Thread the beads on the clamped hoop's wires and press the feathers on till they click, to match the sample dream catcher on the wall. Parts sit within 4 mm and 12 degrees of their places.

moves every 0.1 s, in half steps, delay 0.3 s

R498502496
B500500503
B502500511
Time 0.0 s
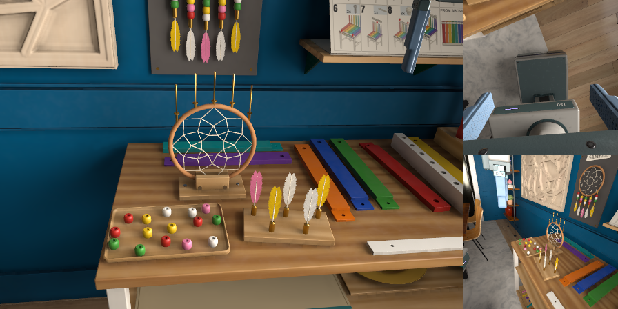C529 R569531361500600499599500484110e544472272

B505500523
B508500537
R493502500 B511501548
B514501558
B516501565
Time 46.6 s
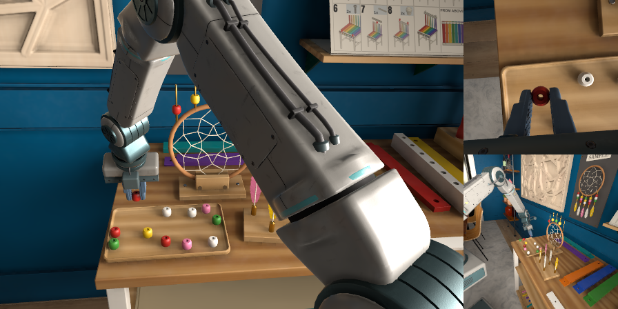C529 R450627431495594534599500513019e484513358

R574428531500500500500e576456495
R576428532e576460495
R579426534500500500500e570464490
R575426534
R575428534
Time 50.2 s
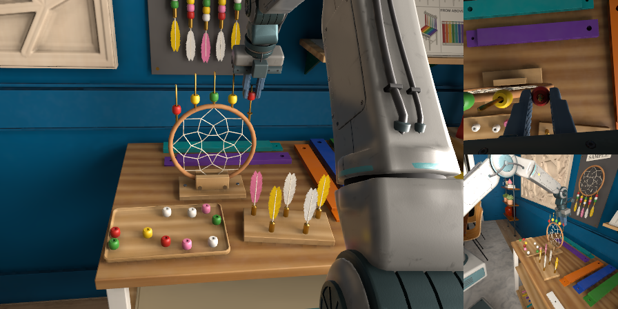C529 R514580470496594534599500513019e531501367

R498510499
hold
hold
hold
hold
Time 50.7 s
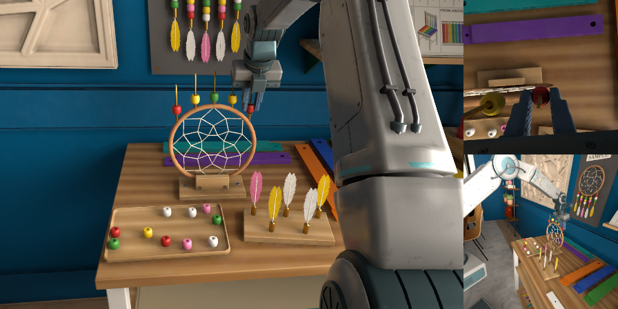C529 R514588470496594534599500513019e530503368

hold
R498502499
hold
hold
R498502499500500500511
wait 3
R502500491
R502498477
R497500458
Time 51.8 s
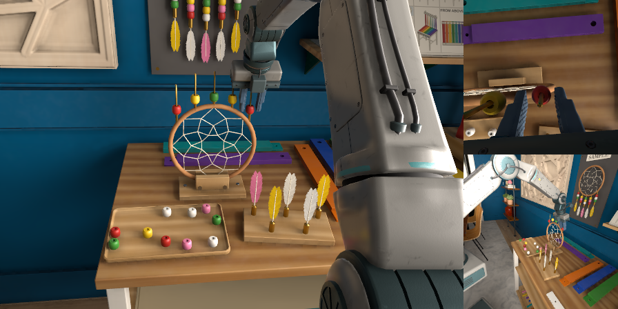C529 R514588469496594534599500513030e530503368

R487508440
R468522436
R443540442497500500500
R428556453496500499500
R423562462494500498500
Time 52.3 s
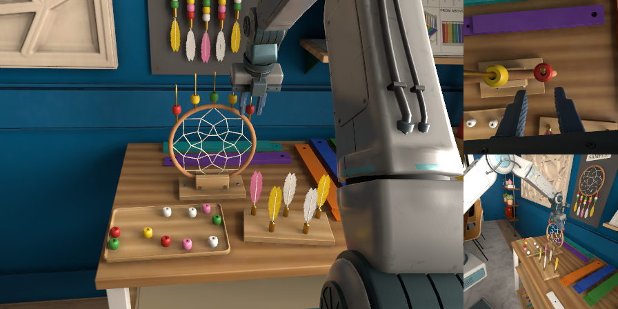C529 R513588461496594534599500512030e530497363

R422562464493500500500
R422562467493500500500e459520512
R422564467e456522512
R421564468496500499500
R422564467494500501500
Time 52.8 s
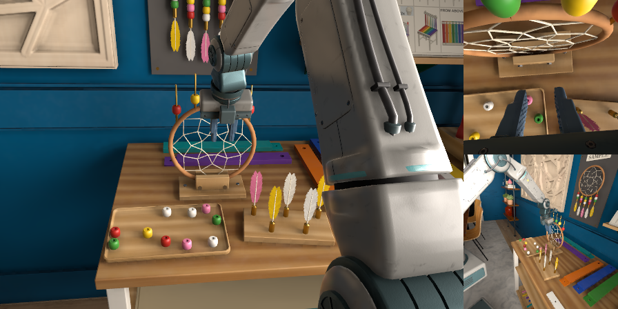C529 R495601449496595531599500512030e519498361

R424566468494500501500
R432568471496500499500
R441570476496500499500
R456568482
R474562488
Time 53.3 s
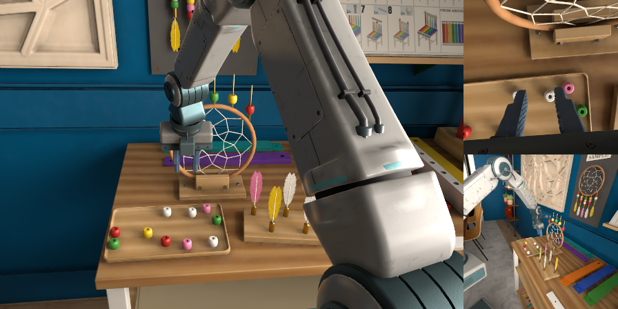C529 R475618440497597526599500512030e506506365

R488548493
R494532498
R500520500
hold
hold
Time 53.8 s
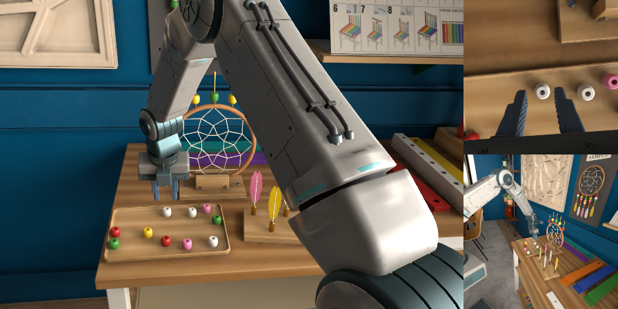C529 R464635436497597524599500512030e495516368

hold
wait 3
R502502501
hold
hold
hold
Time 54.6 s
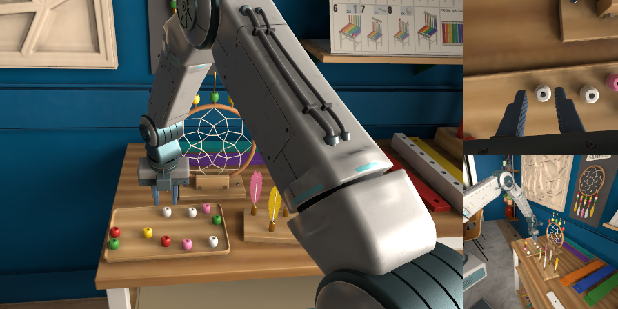C529 R464637436497597524599500512030e495517369

R498514499
R498524499
R500532500
R502534501
R500528500
R500520500
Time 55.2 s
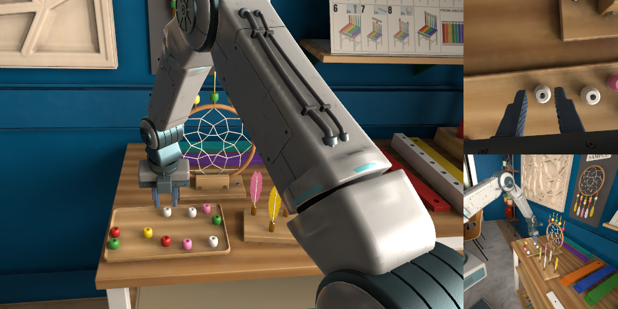C529 R464639436497597524599500512030e494519370

R500510500
hold
hold
hold
R498502499500500500479
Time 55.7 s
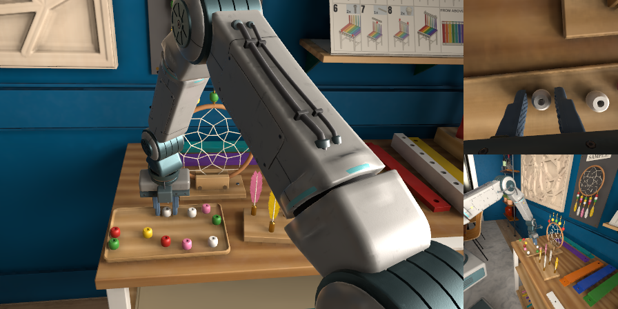C529 R465645436497597524599500512030e493523371

hold
hold
R500502500
R500494500
R500478500
R500454503
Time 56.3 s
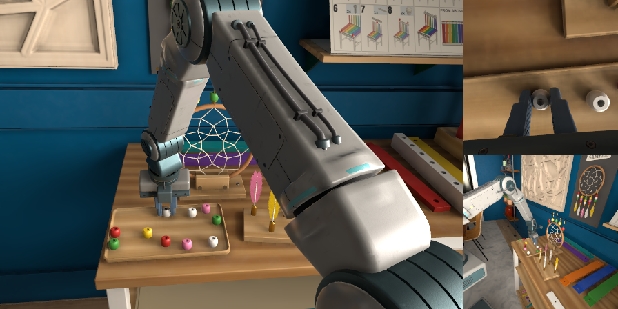C529 R465645436497597524599500512020e493523371

R502430507
R503414512
R504406518
R503402522
R506400525
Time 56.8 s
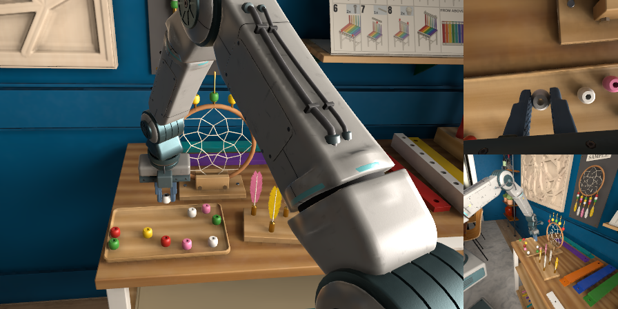C529 R465633437497597524599500512020e495516369

R508400526501500498500
R506400525
R504402525
R505402526
R506402529
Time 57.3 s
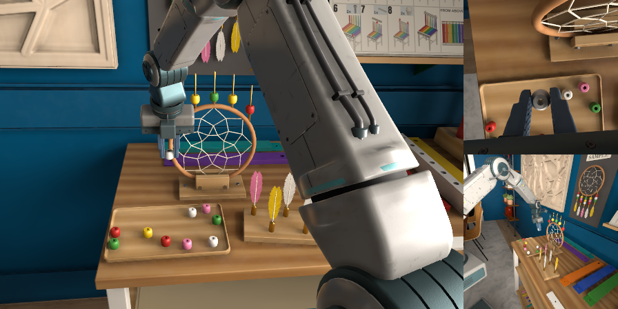C529 R467605443497597525599500512020e503505363

R506402532
R506408539
R504418545502500501500
R499442552
R496470555
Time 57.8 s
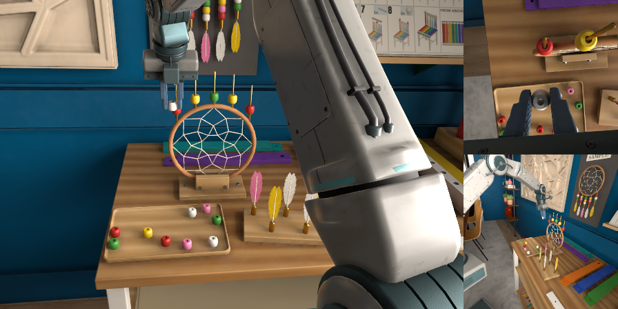C529 R468578450497597525599500512020e507500360

R497496548
R498508533
R497508518
R498506506
hold
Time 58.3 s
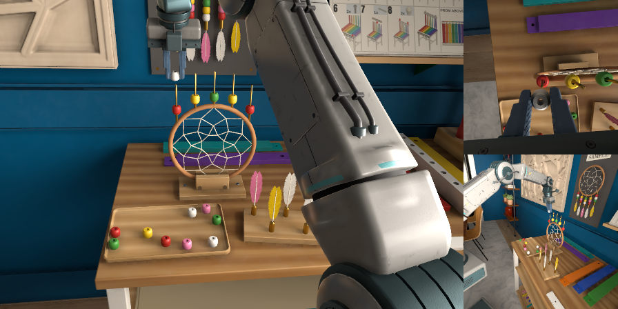C529 R469567463497597525599500512020e506508367

hold
hold
R502508501
R503512502
R502516501
R500520500
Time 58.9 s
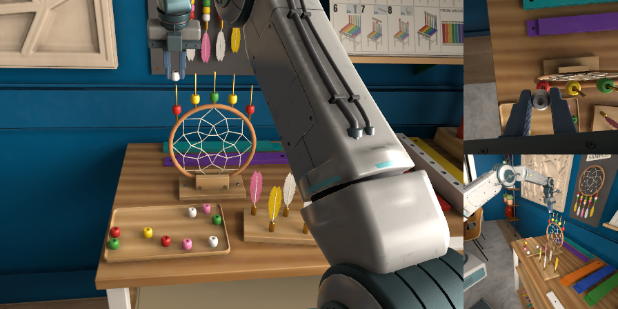C529 R468568465497597525599500512020e506511369

R498524499
R498528499
R500530500
R500534500
R500538500
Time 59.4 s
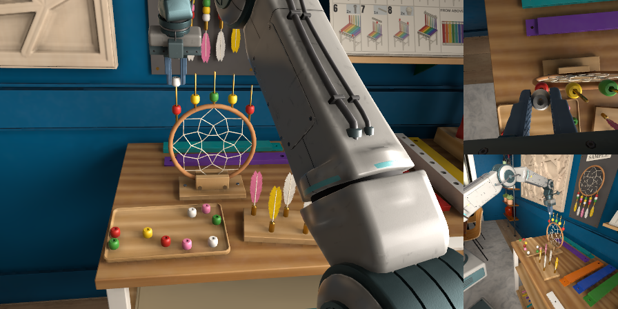C529 R469572465497597525599500512020e506511370

R500540497e505502504
R500532497e505502504
R498520499e503502502
R500512500
R500506500
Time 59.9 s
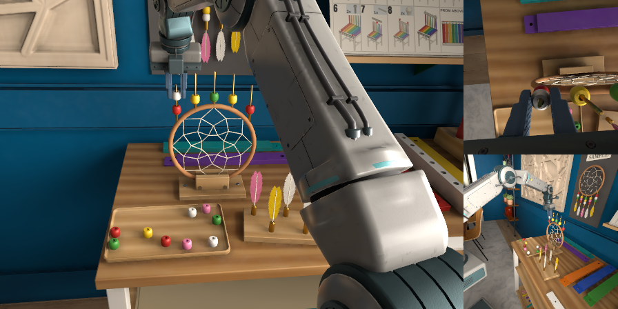C529 R469581465497597525599500512020e506512371

hold
hold
R500502500500500500510
hold
hold
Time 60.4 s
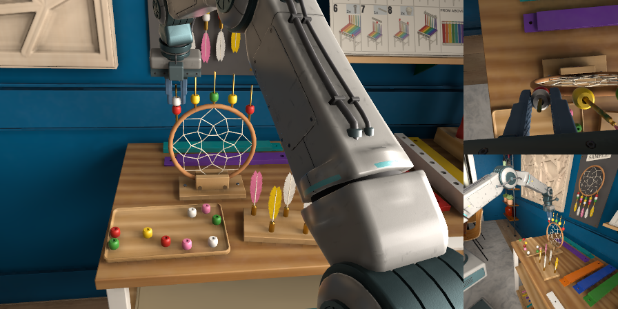C529 R469583465497597525599500512020e506513371

hold
R500500490
R503498472
R507502448
R509514424
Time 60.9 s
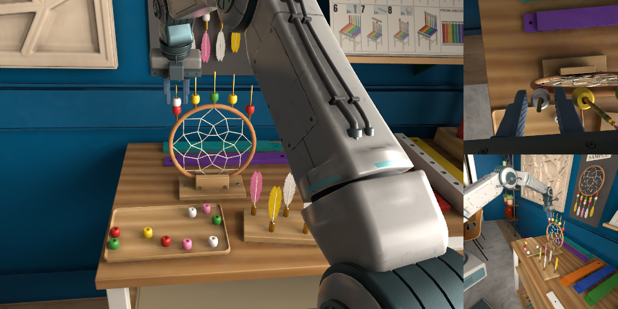C529 R469583465497597525599500512030e506513371

R513534412
R516554409
R518568413498500499500
R517576418
R516580419
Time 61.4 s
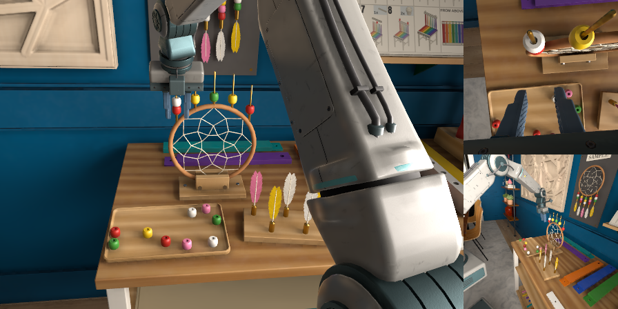C529 R471588447497597526599500512030e509500361

R516580419
R516580422
R515580424497500500500
R514584428
R514586435
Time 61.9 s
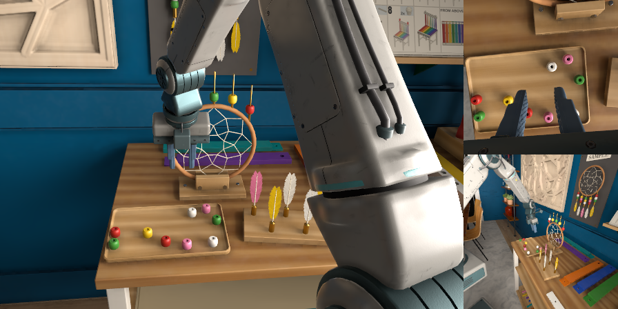C529 R476608425497597525599500512030e508494353

R510580450
R507572468
R503558482
R502540494
R500522497
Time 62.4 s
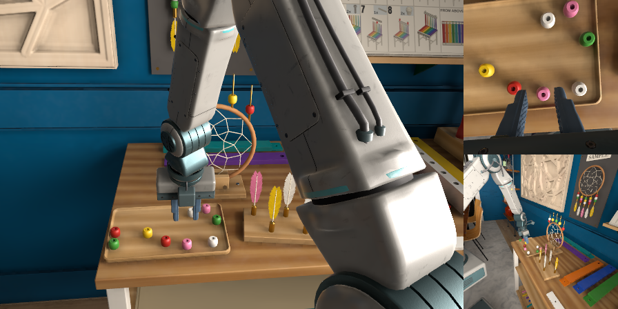C529 R479630409497597524599500512030e500498353

R500510500
hold
hold
hold
R500512500
